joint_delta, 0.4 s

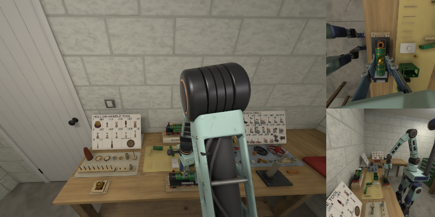R joints -21 22 -22 129 15 31 62, 394 3 129, 0 -1 -100, 97 26 0, 33. Torso joints 453. Base. Camera 12 132 760, 88 -3 -48, -3 -100 0

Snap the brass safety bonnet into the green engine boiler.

R494473487459468563493491 B500500500
